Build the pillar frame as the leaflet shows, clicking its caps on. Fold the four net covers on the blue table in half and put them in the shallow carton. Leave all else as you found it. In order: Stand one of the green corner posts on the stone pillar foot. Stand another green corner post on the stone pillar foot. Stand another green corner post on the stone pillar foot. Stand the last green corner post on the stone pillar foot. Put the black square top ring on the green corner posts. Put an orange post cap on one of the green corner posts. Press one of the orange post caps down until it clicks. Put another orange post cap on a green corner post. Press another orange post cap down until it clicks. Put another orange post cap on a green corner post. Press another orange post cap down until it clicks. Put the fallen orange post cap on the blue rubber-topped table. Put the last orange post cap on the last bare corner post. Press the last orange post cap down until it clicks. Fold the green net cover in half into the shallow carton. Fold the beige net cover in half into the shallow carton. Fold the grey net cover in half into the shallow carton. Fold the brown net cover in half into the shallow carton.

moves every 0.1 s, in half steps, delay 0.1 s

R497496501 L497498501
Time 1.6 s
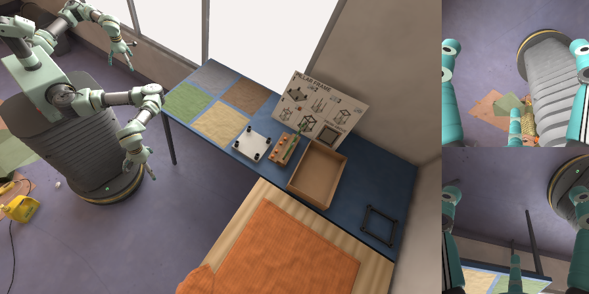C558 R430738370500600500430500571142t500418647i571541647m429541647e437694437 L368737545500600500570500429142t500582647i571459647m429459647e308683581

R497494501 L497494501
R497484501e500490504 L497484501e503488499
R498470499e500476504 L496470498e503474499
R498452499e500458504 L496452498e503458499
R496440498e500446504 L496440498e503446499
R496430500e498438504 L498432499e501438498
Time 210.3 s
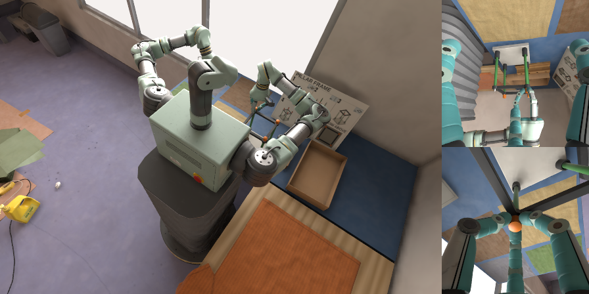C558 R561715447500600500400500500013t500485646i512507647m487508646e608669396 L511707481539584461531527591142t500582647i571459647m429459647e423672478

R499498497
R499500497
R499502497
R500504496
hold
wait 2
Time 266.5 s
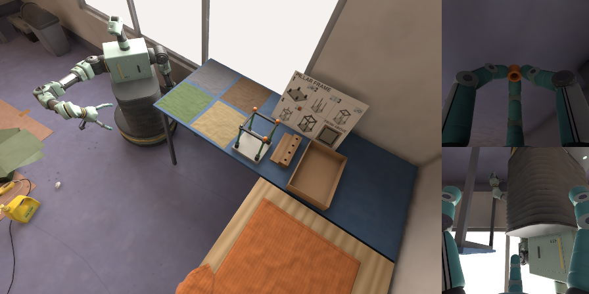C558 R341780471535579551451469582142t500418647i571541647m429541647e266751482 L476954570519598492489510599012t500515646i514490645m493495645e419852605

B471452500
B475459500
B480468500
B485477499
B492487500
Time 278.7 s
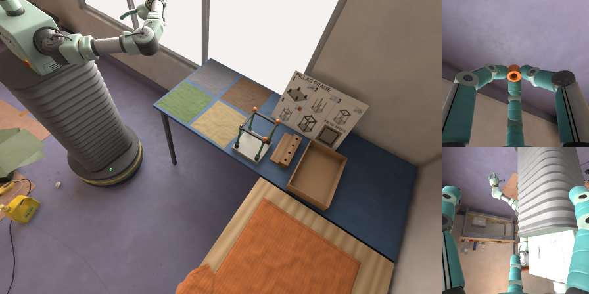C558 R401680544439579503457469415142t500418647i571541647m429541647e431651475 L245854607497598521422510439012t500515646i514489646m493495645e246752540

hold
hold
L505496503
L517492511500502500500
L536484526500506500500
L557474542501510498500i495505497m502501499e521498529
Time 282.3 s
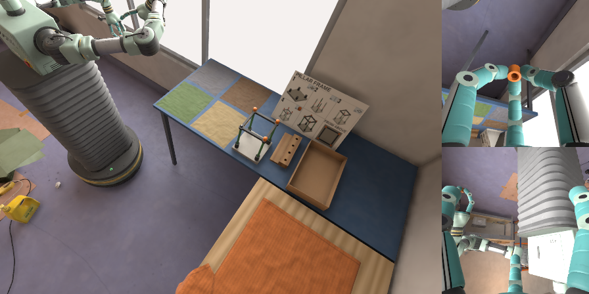C558 R401680544438579503457469415142t500418647i571541647m429541647e431651474 L350730602522597489468518593012t500515646i514489645m493495645e268685618

L439486479498516499500e450474509
L449490484498512499500e458478507
L460492490e469486504
L473494495e478492502
L484496496499502502500e493496501
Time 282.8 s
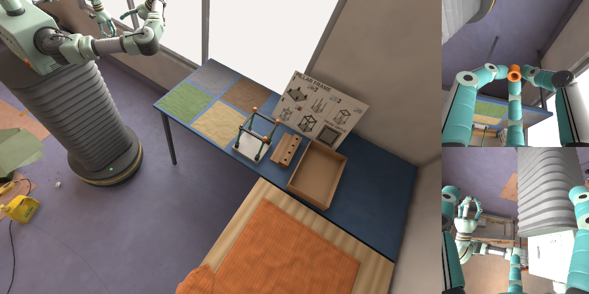C558 R401680544438579503457469415142t500418647i571541647m429541647e431651474 L338727597521597485479519596012t500515646i514489646m493495645e257679621

Le502496501
hold
hold
hold
hold
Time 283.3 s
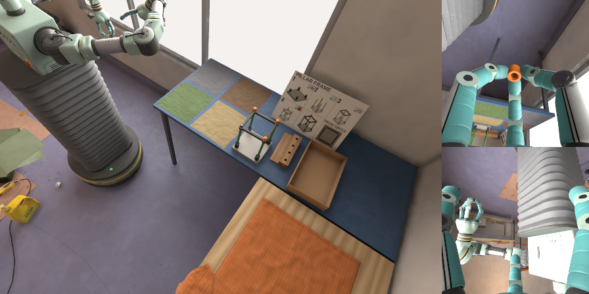C558 R401680544438579503457469415142t500418647i571541647m429541647e431651474 L337727597520597484480520596012t500515646i514489646m493495645e256678621

hold
L496496498
hold
hold
L496496498
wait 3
B500499500
B500494500
L498498499 B501486501
B501477501
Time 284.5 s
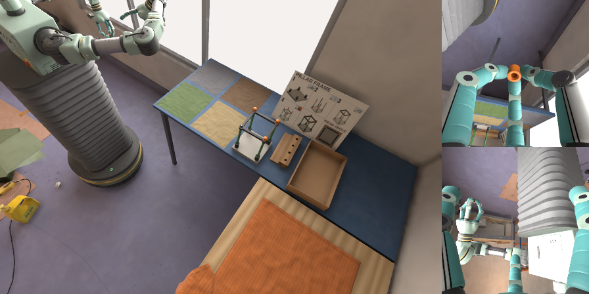C558 R402680544439579503457469415142t500418647i571541647m429541647e432651474 L337727597520597484480520596012t500515646i514489646m493495645e257677620

B501469502
B501461502
B502453502
B503447502
B503442503
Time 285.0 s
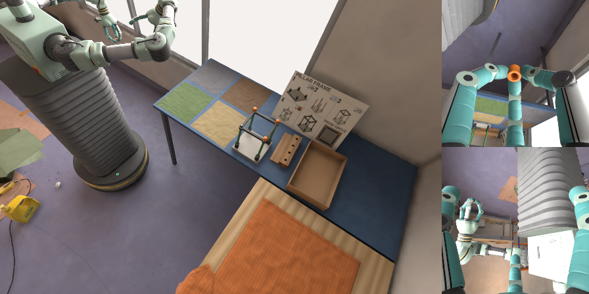C558 R417680533439579502457469415142t500418647i571541647m429541647e446651465 L352727586520597484479520596012t500515646i514489646m493495645e270677610

B503438503
B503435503
B503433503
B503431504
B503431504
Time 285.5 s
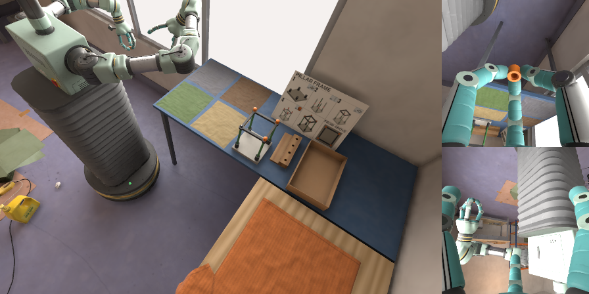C558 R444680516439579502458469415142t500418647i571541647m429541647e472651449 L378727568520597485478520596012t500515646i514489646m493495645e295678592

B503432503
B503434503
B503437503
B502442503
B502448502
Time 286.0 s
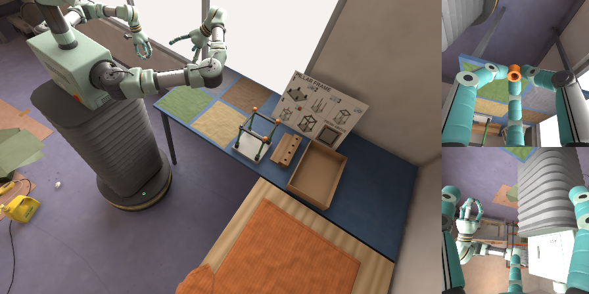C558 R472680498438579501459469414142t500418647i571541647m429541647e501651431 L406727549520597485477519595012t500515646i514489646m493495645e322678572

B502454502
B502460502
B501467502
B501476501
B501485501
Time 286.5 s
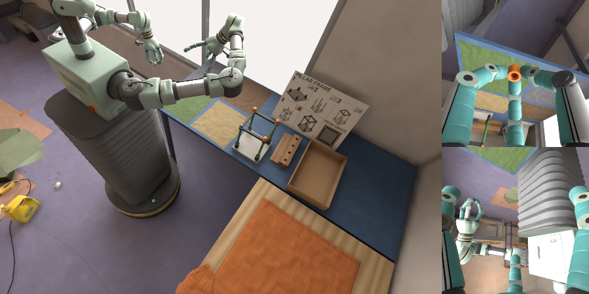C558 R489680487438579501460469414142t500418647i571541647m429541647e521651420 L423727538521597485476520595012t500515646i514489646m493495645e340678559

B500493500
hold
hold
hold
hold
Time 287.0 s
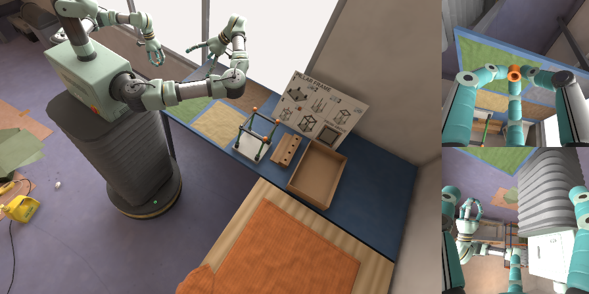C558 R491680486439579500460469414142t500418647i571541647m429541647e524651418 L424727537521597485476520595012t500515646i514489646m493495645e343678557

hold
R501510498503504499500t500508500i494496500m506496500 L514504499501498503500
R500522500504508500500t500512500i490494500m510494500 L530510498503496504500
R499538502509514500500t500511500m509494500 L556522501503494506500
R503552504512518499500t500509499i492495499m509495499 L577530500505494507500
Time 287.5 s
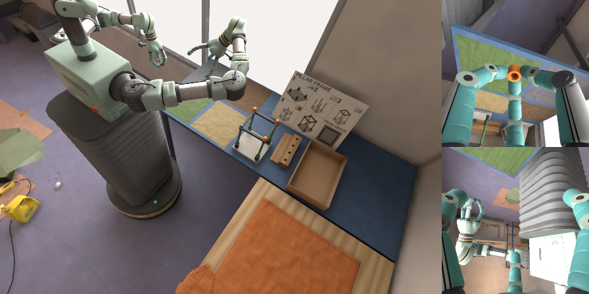C558 R491682486439579503458470414129t500427647i563536647m437536647e524652416 L427728536520597486475519595012t500515646i514489646m493495645e345678557

R505562503514522499500t500506499i491495499m509495499 L590534501506492510500
R507568504516522500500t500505500i491495500m509495500 L595536501508492511500
R505568503516522500500t500506500i490494500m510494500 L596536499508492511500
R505566503515522501500t500507500i489494500m511494500 L595536501508492511500
R503566504515524501500t500508500i490494500m510494500 L593536500508492511500
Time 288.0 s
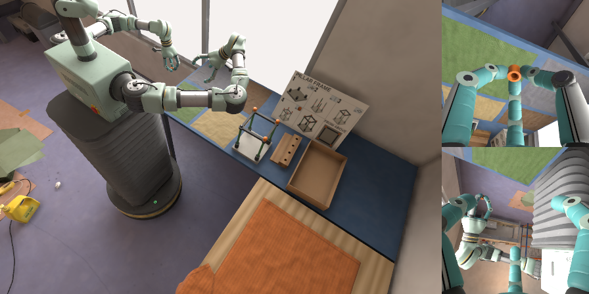C558 R493696488440578520445479419101t500438646i550528647m451528647e525662408 L446736537513599491469513594012t500515646i514489646m493495645e366680554

R504566505516524500500t500508500i490494500m510494500 L592536501508490511500
R504566505516524500500t500508500i490494500m510494500 L593536500509490509500
R504566505514522499500t500508500i490494500m510494500 L595536501509490509500
R504566505514522499500t500508500i489494500m511494500 L595536501509492509500
R504568505514522499500t500512500i489494500m511494500 L592536501507492508500
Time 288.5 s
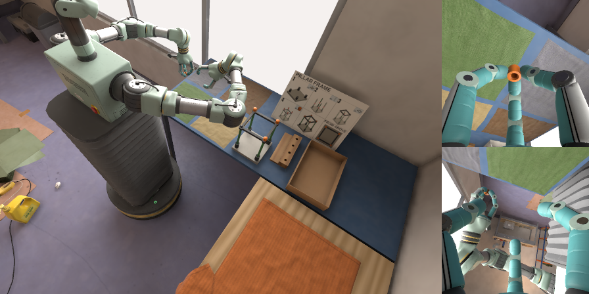C558 R495710489445575537433487427070t500450646i535520647m466520647e525671398 L466744537505600496462505592012t500515646i514489646m493495645e389681545

R504568505516524500500t500512500i494497500m505498500 L579530501507494508500
R503568504516524500500t500512500i495497500m505497500 L559524500505494507500
R503566504516524500500t500512500i497498500 L534528500
R503566504514522499500t500501500i496498499m504498499 L513536500
R503566506513522500500t500504499i492495498m508495498 L500544500
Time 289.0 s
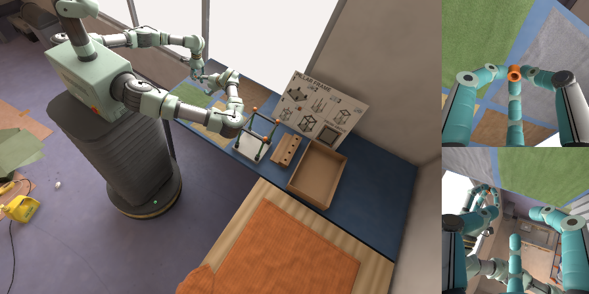C558 R496724491453570554422495438044t500468646i525514647m475514647e523678390 L480751538499600500458500591012t500515646i514489646m493495645e409683529

R503566506513522500500t500501500i499500500m501500500 L496546500
R503558506513520500500t500506499i497498499m503498499 L496548498
R503544504510516498500t500502501i503502501m497502501 L496546498
R500526500507510499500t500501500i499500500m501500500 L496530498
Rt500501501i503502501m497502501
